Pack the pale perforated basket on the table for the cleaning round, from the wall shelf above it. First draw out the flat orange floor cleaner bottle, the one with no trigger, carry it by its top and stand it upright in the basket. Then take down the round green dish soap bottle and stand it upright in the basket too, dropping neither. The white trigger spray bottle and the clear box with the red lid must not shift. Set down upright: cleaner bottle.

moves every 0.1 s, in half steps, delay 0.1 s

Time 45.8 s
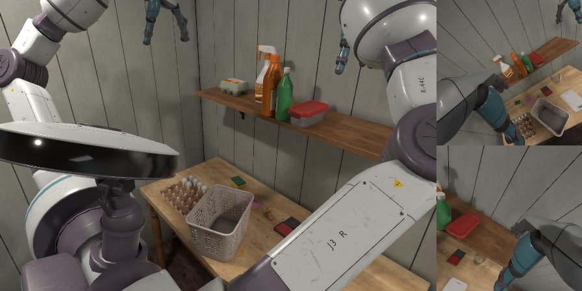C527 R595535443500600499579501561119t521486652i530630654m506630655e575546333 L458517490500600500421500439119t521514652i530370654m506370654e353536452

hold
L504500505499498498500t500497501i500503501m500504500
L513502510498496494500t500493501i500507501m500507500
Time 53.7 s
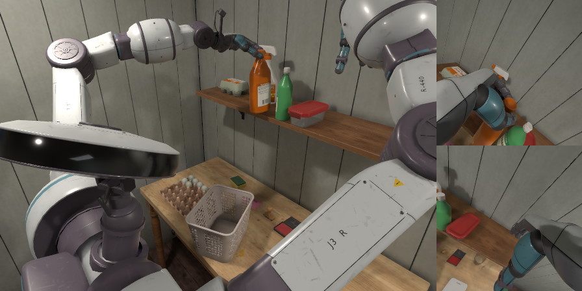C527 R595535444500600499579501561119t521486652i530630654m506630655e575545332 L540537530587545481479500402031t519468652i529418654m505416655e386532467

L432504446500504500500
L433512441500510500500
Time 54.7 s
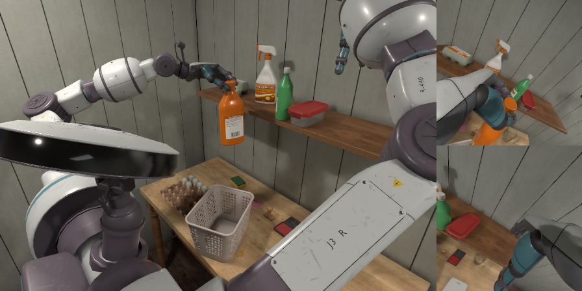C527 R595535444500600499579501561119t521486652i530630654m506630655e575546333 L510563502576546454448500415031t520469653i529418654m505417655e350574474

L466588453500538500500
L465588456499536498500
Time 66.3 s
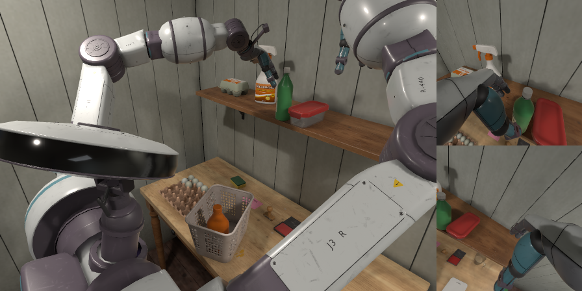C527 R595535443500600499579501561119t521486652i530630654m506630655e575546333 L556561520552585489478500402088t521496653i530388654m506388654e410531471

L545536488e535522518
L542538492e535520516
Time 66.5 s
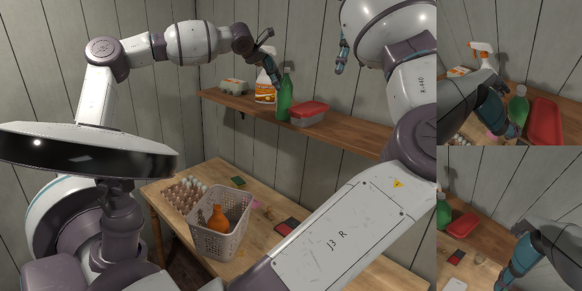C527 R595535443500600499579501561119t521486652i530630654m506630655e575546333 L561565518552585489478500402088t521496653i530388654m506388654e413532471

L535528495e526520515
L524518495e520524518
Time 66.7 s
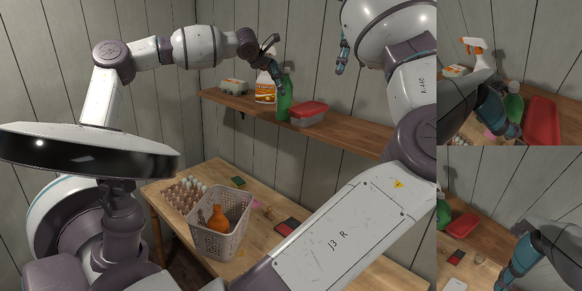C527 R595535443500600499579501561119t521486652i530630654m506630655e575546333 L564568518552585489478500402088t521496653i530388654m506388654e417534473

L511512495e510518513
Le504506505
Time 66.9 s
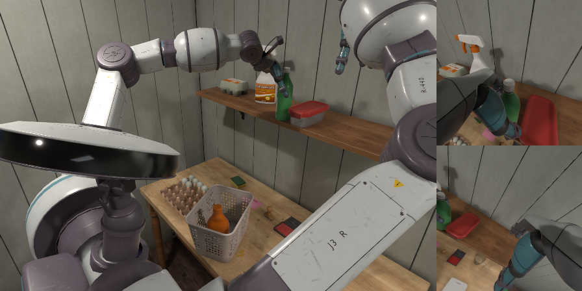C527 R595535443500600499579501561119t521486652i530630654m506630655e575546333 L567570517552585489478500402088t521496653i530388654m506388654e419536475

hold
hold
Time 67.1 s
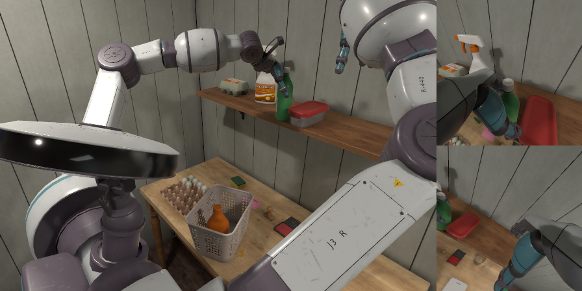C527 R595535443500600499579501561119t521486652i530630654m506630655e575545333 L567570517552585489478500402088t521496653i530388654m506388654e420537475

Lt500498500i500502500m500502500
Lt500495500i500506500m500505500
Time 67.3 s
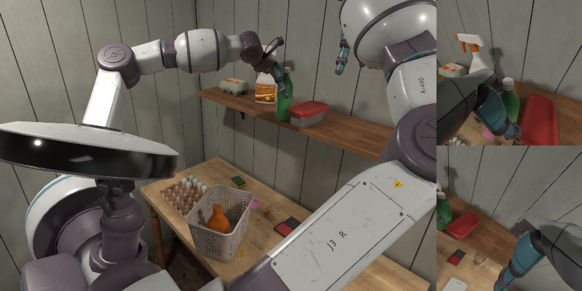C527 R595535443500600499579501561119t521486652i530630654m506630655e575546333 L567571517552585489478500402088t521496653i530388654m506388654e420537476

Lt500495500
Lt500495500i500506500m500505500
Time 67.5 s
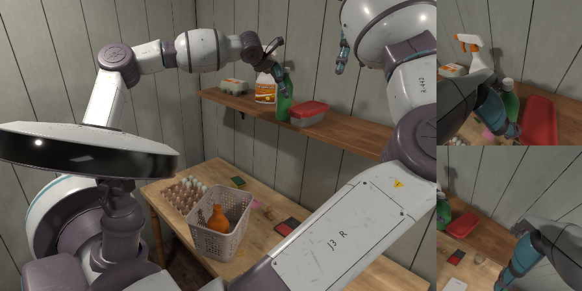C527 R595535443500600499579501561119t521486652i530630654m506630655e575546333 L568571517552585489478500402081t522493653i530391654m506391654e420537476

Lt500496500i500506500m500505500
Lt500496500i500505500m500505500
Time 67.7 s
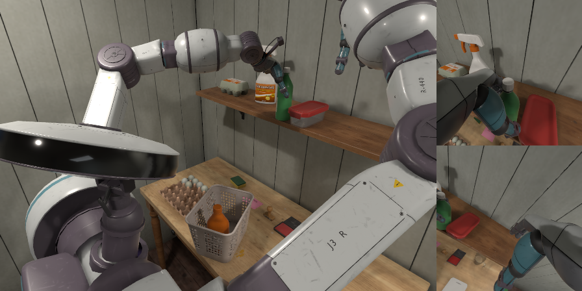C527 R595535443500600499579501561119t521486652i530630654m506630655e575546333 L567571517552585489478500402076t522490653i530395654m506394654e420537476

Lt500496500i500505500m500505500
Lt500496500i500505500m500505500
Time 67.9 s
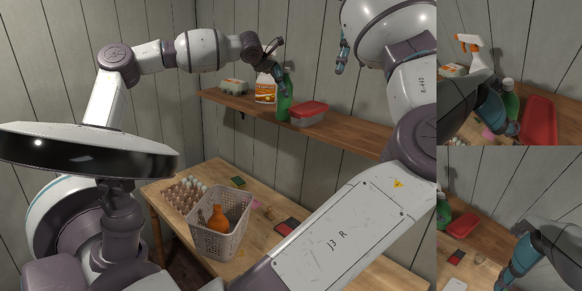C527 R595535443500600499579501561119t521486652i530630654m506630655e575546333 L567571517552585489478500402070t522488653i530398654m506397654e420537476

Lt500496500i500505500m500505500
Lt500496500i500505500m500505500
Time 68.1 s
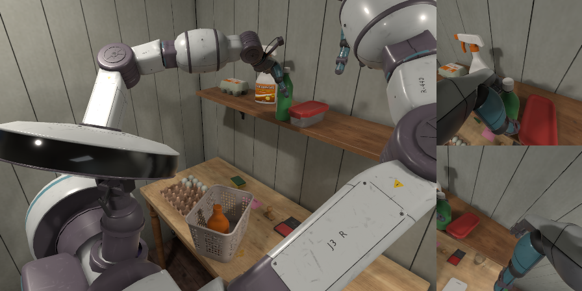C527 R595535443500600499579501561119t521486652i530630654m506630655e575546333 L567571517552585489478500402065t522486653i530401654m506400654e420537476

Lt500496500i500505500m500505500
Lt500496500i500505500m499500500
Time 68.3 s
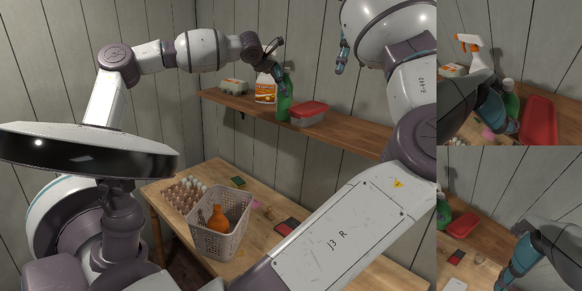C527 R595535443500600499579501561119t521486652i530630654m506630655e575546333 L567571517552585489478500402060t522483653i530404654m506403654e420537476

Lt500496500i500505500m500499500
Lt499500500i500501500m500501500
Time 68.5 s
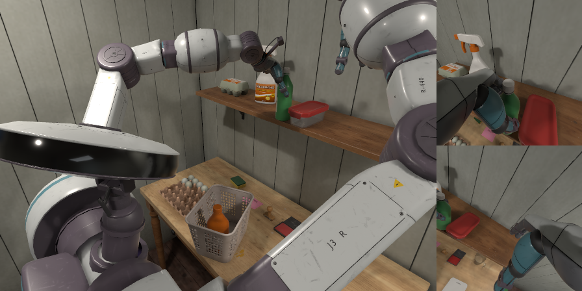C527 R595535443500600499579501561119t521486652i530630654m506630655e575546333 L567571517552585489478500402057t522482653i530406655m506404654e420537476

Lt500489499i500507499m500505499
Lt501477496i500514497m500509498
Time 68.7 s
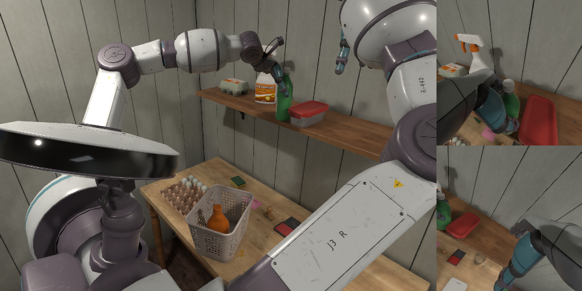C527 R595535443500600499579501561119t521486652i530630654m506630655e575546333 L567571517552585489478500402056t521482653i530406655m506404654e420537476

Lt503469494i500519496m500511498
Li500519496
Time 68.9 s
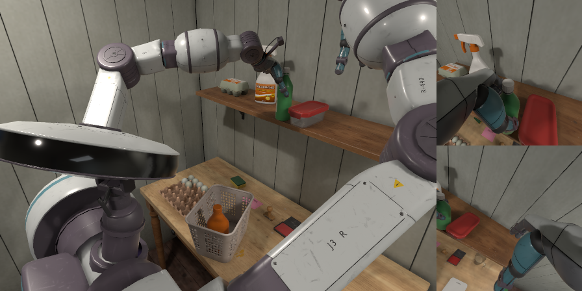C527 R595535443500600499579501561119t521486652i530630654m506630655e575546333 L567571517552585489478500402053t521479653i530408654m506405654e420537476

L500498500t502470493i499521495m500512497
L497488499
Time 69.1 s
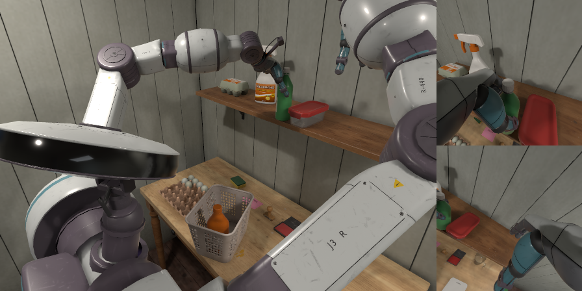C527 R595535443500600499579501561119t521486652i530630654m506630655e575546333 L567571517552585489478500402052t522479653i530408654m506405654e420537476

L493480499
L486474497
